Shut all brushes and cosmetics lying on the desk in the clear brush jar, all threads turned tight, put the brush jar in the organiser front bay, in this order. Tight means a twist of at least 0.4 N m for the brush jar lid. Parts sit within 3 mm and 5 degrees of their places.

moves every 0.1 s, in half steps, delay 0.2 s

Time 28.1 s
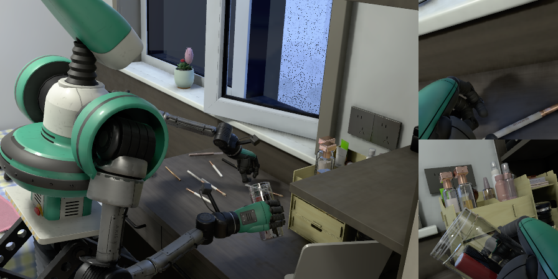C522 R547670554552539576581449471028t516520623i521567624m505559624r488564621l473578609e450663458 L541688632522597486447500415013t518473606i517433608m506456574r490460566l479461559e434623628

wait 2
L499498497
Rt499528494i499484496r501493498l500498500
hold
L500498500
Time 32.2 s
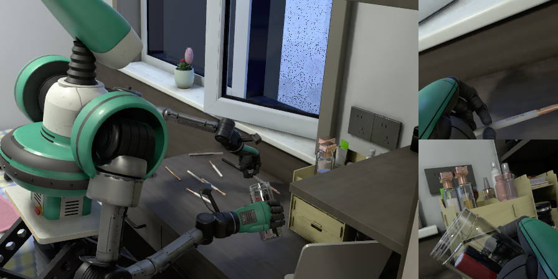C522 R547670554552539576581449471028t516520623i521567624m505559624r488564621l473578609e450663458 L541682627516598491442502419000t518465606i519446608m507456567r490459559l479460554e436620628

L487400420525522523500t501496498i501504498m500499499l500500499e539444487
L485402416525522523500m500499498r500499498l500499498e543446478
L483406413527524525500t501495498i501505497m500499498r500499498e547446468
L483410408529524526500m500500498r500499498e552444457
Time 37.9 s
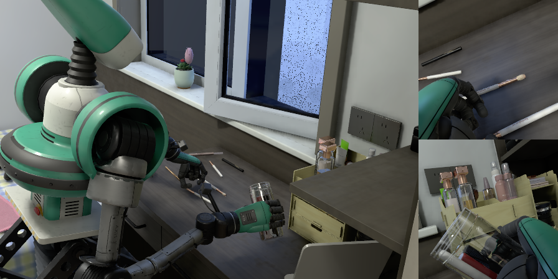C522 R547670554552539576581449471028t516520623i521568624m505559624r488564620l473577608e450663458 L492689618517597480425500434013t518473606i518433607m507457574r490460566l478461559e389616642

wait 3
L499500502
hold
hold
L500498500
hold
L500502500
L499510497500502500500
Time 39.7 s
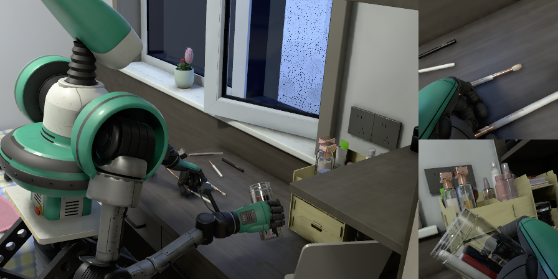C522 R547670554552539576581449471028t516520623i521568624m505559624r488564620l473577608e450663458 L492695618517597480425500434013t518473606i518433607m507457574r490460566l478461559e390619641

hold
hold
Lt500497500i500505500
Lt500498501
Lt500498501i500505500
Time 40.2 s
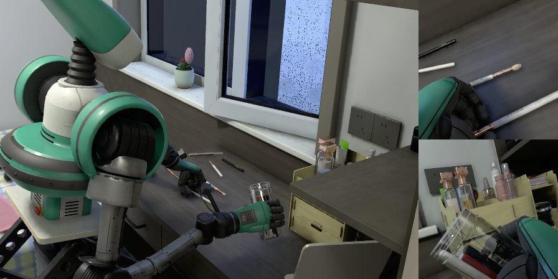C522 R547670554552539576581449471028t516520623i521568624m505559624r488564620l473577608e450663458 L492695618517597480425500434007t517470606i518438608m507457574r490460566l478461559e390619641

Lt500497500i500505500
Lt500497500i501505500
L502502501t500497500i501505500
Lt500497500i501505500
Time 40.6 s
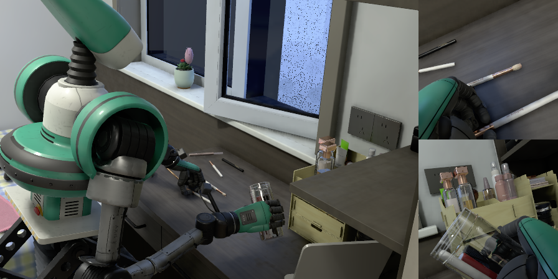C522 R547670554552539576581449471028t516520623i521568624m505559624r488564620l473577608e450663458 L492695618517597480425500434002t517467606i518443608m507457574r490460566l478461559e390619641

Lt500501500i500500499
Lt500498499i500502498m500500499r500500499l501500499
L500498500m500500497r500500497l501500497
L500488500t500497499i500503499
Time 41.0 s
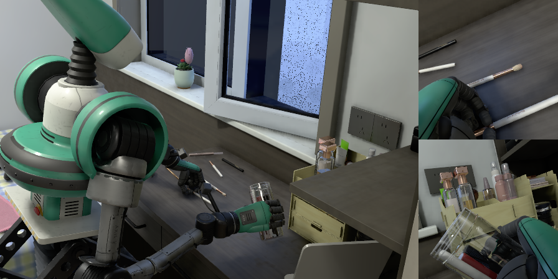C522 R547670554552539576581449471028t516520623i521568624m505559624r488564620l473577608e450663458 L492695618517597480425500434000t517465606i519447608m507457574r490460566l478461559e390619641

L502472497502502501500t501497499i501504499m500500497r500500497e501484506
L508454491503502502500m500500497r500500497l500500498e507480507
L517438480508504505500t500498499i500502499m500500497l500500498e522482507
L531424463515506510500m500500497r500499498l500499498e549486505
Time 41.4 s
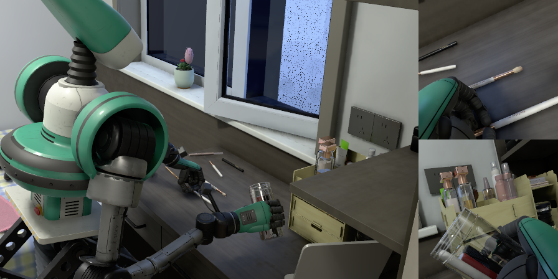C522 R547670554552539576581449471028t516520623i521568624m505559624r488564620l473577608e450663458 L492693618516597480424500435000t518465606i519447608m507457571r490460563l479461557e390618641

L544412450520508513500e577488502
Rt498528494i499484496r501494498l501498500 L554406442525510516500t500497499i500503499e602484497
L555404438527512517500i501503498m500499499r500499499e616480487
L556404436527512517500t501496499i501504498m500499498r500499498l500499499e622470477
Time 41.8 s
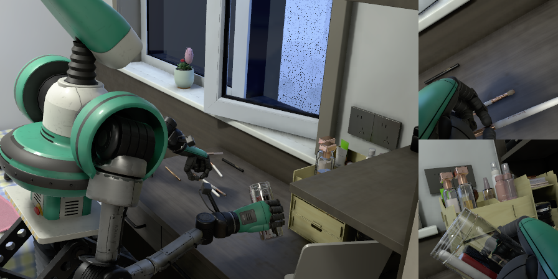C522 R547670554552539576581449471028t516520623i521568624m505559624r488564620l473577608e450663458 L498677612510599490422502438000t518465606i519447608m507456568r490459560l479460554e400615642

L557406434526512519500i501503498l500499498e626460463
L559410431527512520500t500497498e630452446
L561414428530512520500t500498499i500502499l501500500
L563420424532514521500m500500501r500500501l501501501
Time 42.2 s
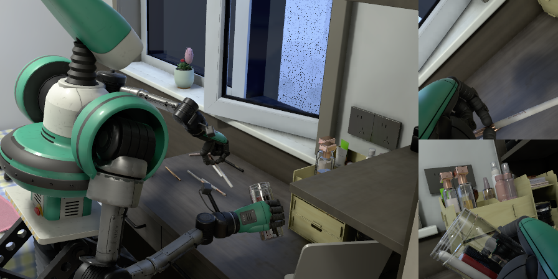C522 R547670554552539576581449471028t515520623i521568624m505559624r488564620l474577608e450663458 L509657599497599511416503446000t518464606i519447608m507456566r490458558l478459553e426608638

Rt500529493l500498501 L563424424532514521500
L559430426532514521500m500501502r500500502l500501501e588440400
L549442439528512516500e563434410
Rl500499500 L535458456520508510500e540448431
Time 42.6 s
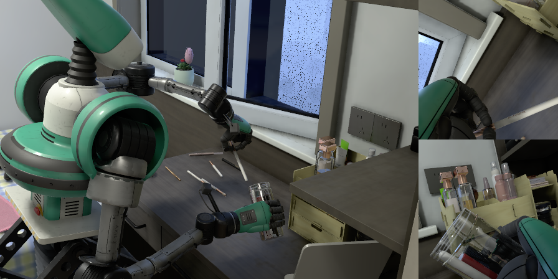C522 R547670554552539576581449471028t515520623i521568624m505559624r488564620l474577608e450663458 L521641587486594532411503454000t518465606i519447608m507456566r490458559l479459553e451597621

L521476475509506504500e518468461
Le506488487
L500496500500500500500
hold
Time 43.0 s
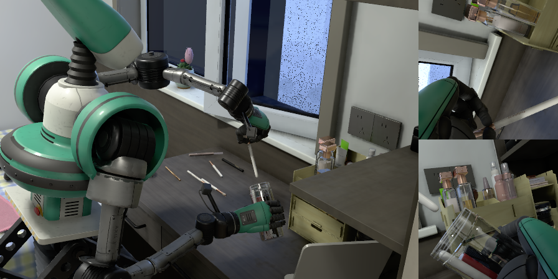C522 R547671554552539576581449471028t515520623i521568624m505559624r488564620l473578609e450663458 L531630576479584550408501460000t518465606i519447608m507457567r490458560l479460554e461587605

hold
L503508495498502499500
L508522488
L513540473498502499500
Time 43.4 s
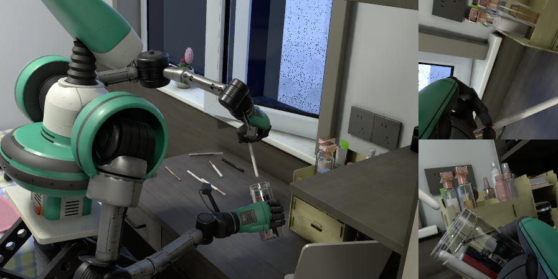C522 R547670554552539576581449471028t515520623i521568624m505559624r488564620l473579609e450663458 L531629576479584550408501460000t518465606i519447608m507457567r490458560l479460554e461586605

L517554459
L519566453
L519568453
L515558462e513548461
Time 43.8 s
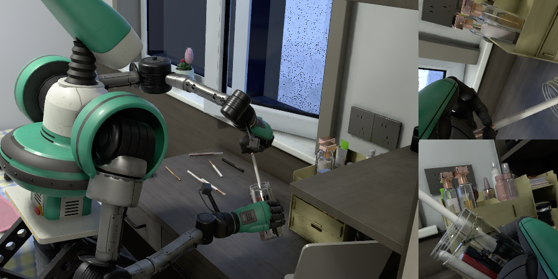C522 R547670554552539576581449471028t515520623i521568624m505559624r488564620l473579609e450663458 L533636572480585549408501462000t518465606i519447608m507457567r490458560l479460554e463590600

L509540475i500503498e507540474
Rt501528494r500494498l499498500 L503522488r500500499
hold
hold
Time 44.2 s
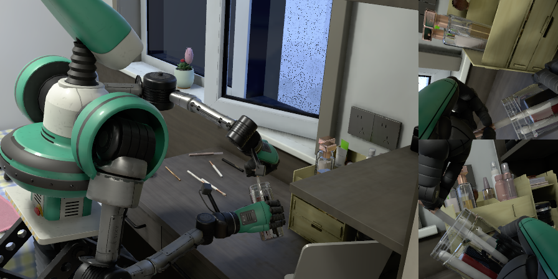C522 R547671554552539576581449471028t515520623i521568624m505559624r488564620l473579609e450663458 L537650562480585549408501462000t518465606i519447608m507457567r490458560l479460554e466599592

Lr500500501
Lt500498499i500502499
L499498502t500499500i500501500r499500500
L500494504t500501500i500499500r500500499
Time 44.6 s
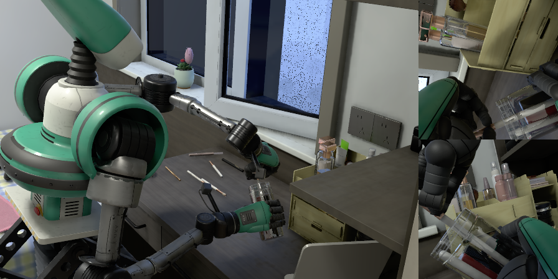C522 R547670554552539576581449471028t516520623i521568624m505559624r488564620l473578608e450663458 L537650562481585549407501462000t518465606i519447608m507457567r490458560l479460554e466600591

L497488508t500502500
L495484511t500503500i500498500
L487478527498500499500t500504500i499493500m500500501r500500501l500500501
L479476548495498497500t500509501i499488499m500501503r500502503l500500502
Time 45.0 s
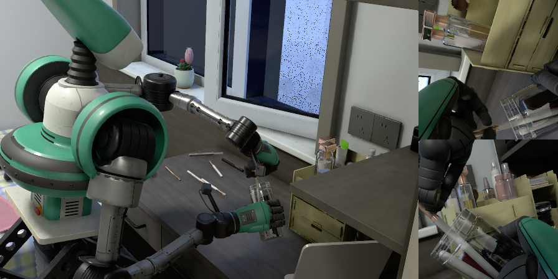C522 R547670554552539576581449471028t516520623i521568624m505559624r488564620l473578608e450663458 L537649563481585549407501462000t518466606i519446608m507457567r490458559l478460554e466599592

L465490573488496492500t500507501i499489499m500501504r500502503
L455508592482496491500t500503500m499500505r500502503l500500502
L448524607477494488500r500500502l500500502e421518618
L445532612475492486500r500500502e406518613
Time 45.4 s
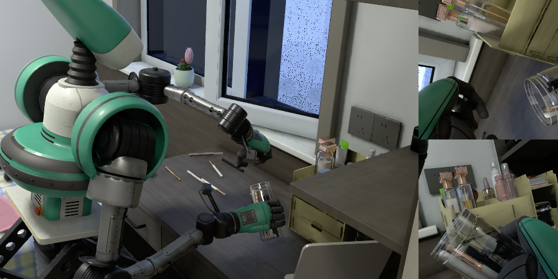C522 R547670554552539576581449471028t516520623i521568624m505559624r488564620l473578608e450663458 L531646575483588544408502461013t517474607i518434607m507458571r490460562l478460556e461598605

Re505498496 L445536612475492486500m500499501r500500502l500500502e392524601
L445536612477492488500r500500502e381524588
L442536612476492489500l501501502e373520575
L441538614474494488500e366516561
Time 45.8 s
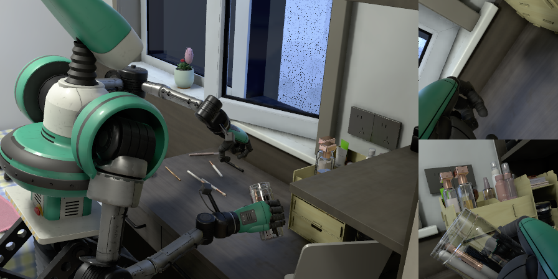C522 R547670554552539576581449471028t516520623i521568624m505559624r488564620l473578608e450663458 L520653597491596526410503456013t518473606i518433607m506457574r490461565l478460558e441603629

L441536614475494487500e364512545
L441536614475492487500e369506530
L442538612475492486500e378502516
L442538612475492487500e389496507
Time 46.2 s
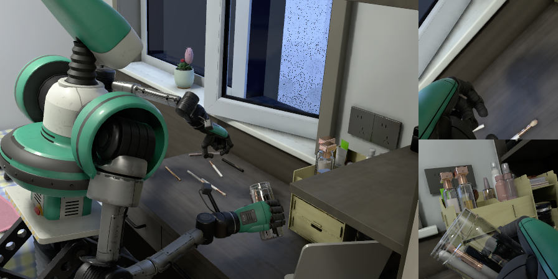C522 R547670554552539576581449471028t516520623i521568624m505559624r488564620l473578608e450663458 L507662620499600507413502451013t518473606i518433607m506456574r490460566l479461560e413606642

L440538611475494487500e403492499
L443540606477494488500e421494494
L451546590482494488500e448498492
Rl500497500 L464554567485496490500
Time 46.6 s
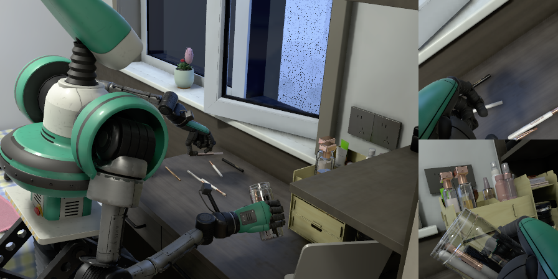C522 R547670554552539576581449471028t516520623i521568624m505559624r488564620l473578608e450663458 L497669640507599490415501447013t518473606i518433607m506456574r490460566l479461560e389606644

L480564539491498496500
L492566516497498498500
L498554503
L499534502
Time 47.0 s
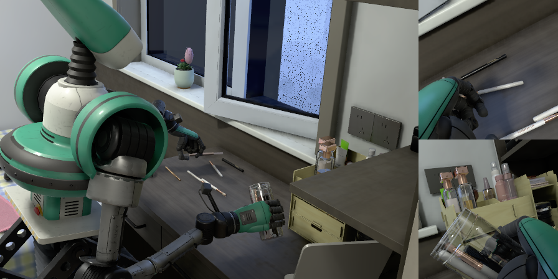C522 R547670554552539576581449471028t516520623i521568624m505559624r488564620l473577608e450663458 L489682655514597479417500444013t518473606i518433607m506456574r490460566l479461560e382607643

L501516498500500500500
hold
L500498500
hold
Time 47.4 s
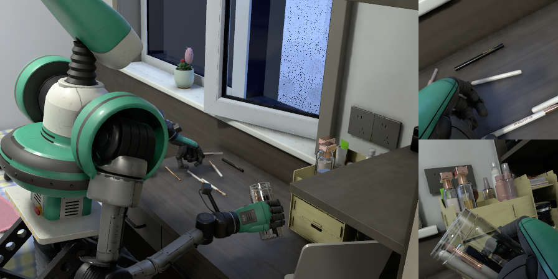C522 R547670554552539576581449471028t516520623i521568624m505559624r488564620l473577608e450663458 L489689656515597478418500443013t518473606i518433607m506456574r490460566l479461560e384610643

L500500500
L498506499
L498514499
L498522499
L498528499
L498524499
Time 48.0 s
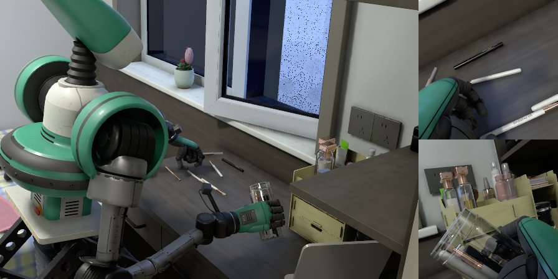C522 R547670554552539576581449471028t516520623i521568624m505559624r488564620l473577608e450663458 L489690656515597479418500443013t518473606i518433607m506456574r490460566l479461560e384610643

L500516500
hold
hold
hold
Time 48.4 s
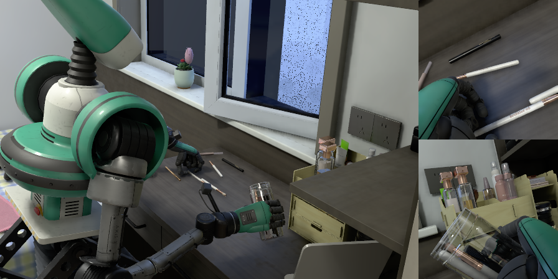C522 R547670554552539576581449471028t516520623i521568624m505559624r488564620l473577608e450663458 L488695655515597478418500443013t518473606i518433607m506456574r490460566l479461560e385612642

Lt500498500i500502500
Lt500495500i500504500
Li500504500
Li500505500
Li501505500
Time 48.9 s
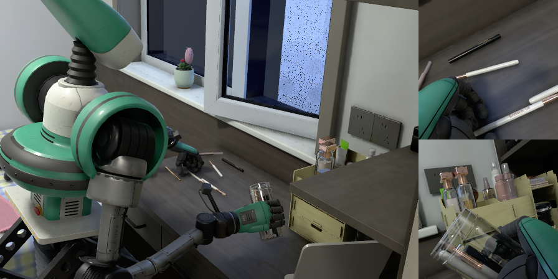C522 R547670554552539576581449471028t516520623i521568624m505559624r488564620l473577608e450663458 L488695655515597478418500443009t518470606i518436607m506456574r490460566l479461560e385612642

hold
Lt500498500i501505500
Lt500497501i500504501
Li500504501
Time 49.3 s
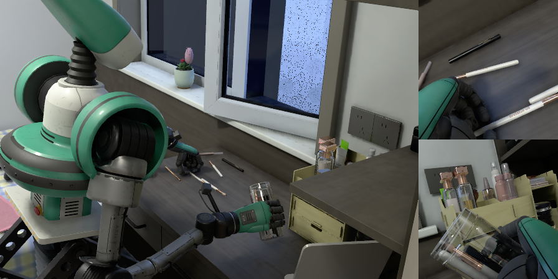C522 R547670554552539576581449471028t516520623i521568624m505559624r488564620l473577608e450663458 L489695655515597478418500443004t518468606i519441607m506456574r490460566l479461560e385612642

Lt500497500i500505500
Lt500497500i501505500
Lt500497500
Lt500500499i500501499
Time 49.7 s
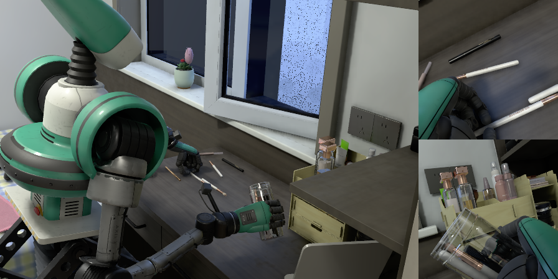C522 R547670554552539576581449471028t516520623i521568624m505559624r488564620l473577608e450663458 L489695655515597479418500443000t518464606i519446608m506456574r490460566l479461560e385612642

Lt500498498i500503497m500500498r500499498l500500498
L498502499m500500497r500500497l500500497
L498494499t500496499i501504499m500500497
L499480497m500500497r500500497l501500497
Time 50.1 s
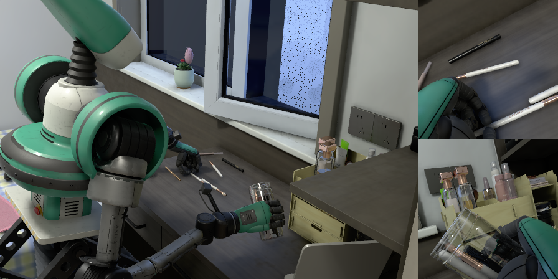C522 R547670554552539576581449471028t516520623i521568624m505559624r488564620l473577608e450663458 L489695655515597479418500443000t518464606i519447607m506456573r490460565l479461559e385612642

L507458490503500502500i501504498m500500497r500500497
L514442478507500504500m500500497l501499498
L528428454513502506500t500498499i500503498m500500497r499499498l500499498
L538420430518506509500t500497498e525484506
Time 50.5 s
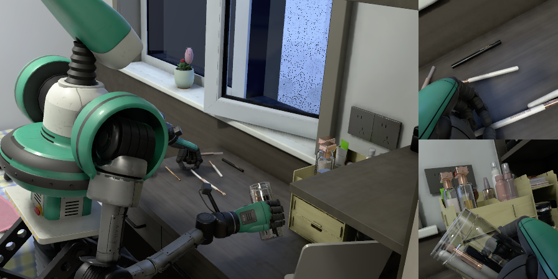C522 R547670554552539576581449471028t516520623i521568624m505559624r488564620l473577608e450663458 L489689654514597480418500443000t518464606i520447608m506456569r491460561l479461555e384611643

L548414414521506511500t500496498i500504498l500499499e547486509
L554412406523506512500m500500498r500499498l500499499e567490507
L554414402525508513500t501495498i501505498l500499498e586490503
L553412403524508515500t501494497i501505497m500499498r500499498e602486497
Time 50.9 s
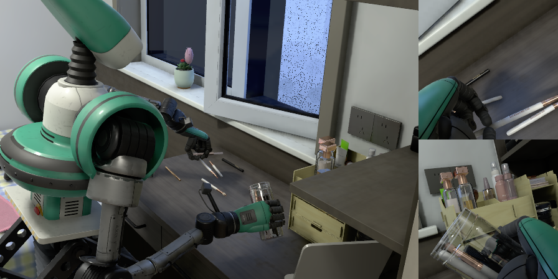C522 R547670554552539576581449471028t516520623i521568624m505559624r488564620l473577608e450663458 L497673639507600493416502446000t518464606i519447608m506456567r490459560l479460554e389608644

L552416400524506515500m500499498r500499498e615480488
L553420399526506515500l500499499e625474476
L556424395526508515500i501505497r500499499e632468461
L558430392525508516500t500495498m500500499e636464445
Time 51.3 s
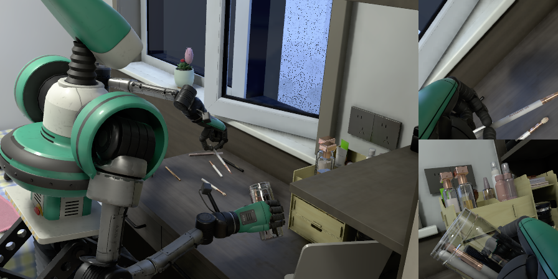C522 R547670554552539576581449471028t516520623i521568624m505559624r488564620l473577608e450663458 L508654619497599512413503452000t518464606i519447608m506455564r490458557l478459552e410605643

L556434391527508517500t500497498i500503498m500501500e633460426
L556436391528508516500t500497499m500501502r500500501l501501501e622456410
L555438393526508515500m500501503r500501502l501501502e607454400
L548444400525508514500m500500503r500501503l501501502e587456399
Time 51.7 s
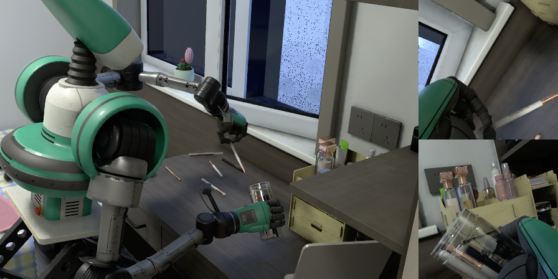C522 R547670554552539576581449471028t516520623i521568624m505559624r488564620l473577608e450664458 L520639597487594533410502457000t518464606i519447608m506456563r490458557l478458551e438597632

L535460423520506510500l500501502
L524472451511504505500
L511488479505504503500
L503496495
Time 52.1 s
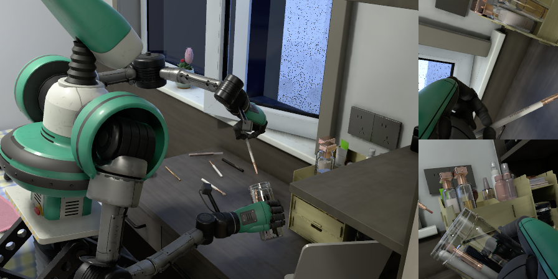C522 R547670554552539576581449471028t516520623i521568624m505559624r488564620l473577608e450663458 L530628580480585549408501461000t518464607i519447608m506456566r490459559l479459554e458589611

hold
hold
hold
hold
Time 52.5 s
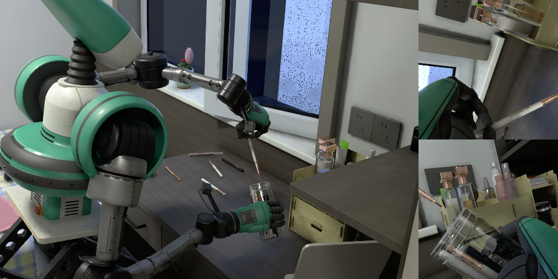C522 R547670554552539576581449471028t516520623i521568624m505559624r488564620l473577608e450663458 L531627578480584550407501463000t518464607i519447608m506456566r490459560l478460554e460588607

L501506498498500499500
L503516495498502499500
L507530485
L512544474
L517552463
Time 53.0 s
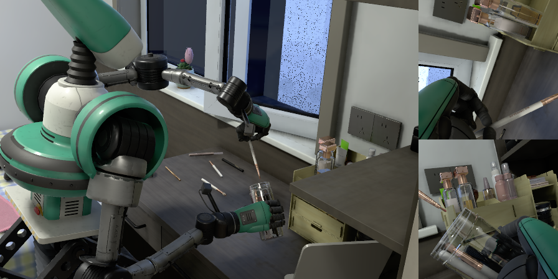C522 R547670554552539576581449471028t516520623i521568624m505559624r488564620l473577608e450663458 L531630577481585549407501463000t518464607i519447608m506456566r490459560l478460554e460589608

L518556454
L516558453
L514558459
L511548469
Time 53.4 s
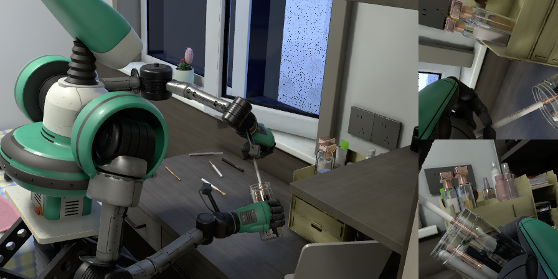C522 R547670554552539576581449471028t516520623i521568624m505559624r488564620l473577608e450663458 L535641569481585550407501463000t518464607i519447608m506456566r490459560l478460554e463594601

L508534477
L503518488
hold
hold
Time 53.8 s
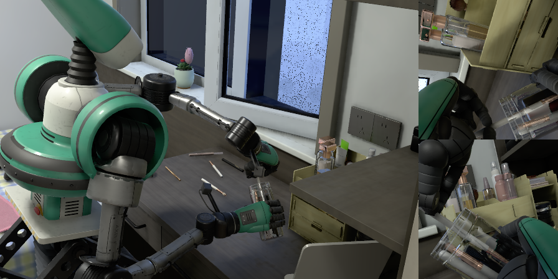C522 R547670554552539576581449471028t516520623i521568624m505559624r488564620l473577608e450663458 L537651563481585550407501464000t518464607i519447608m506456566r490459560l478460554e466600593

hold
L499496502t500499499i500501499
L498494503t501500500i500501500
L497488508t500501500i500499500
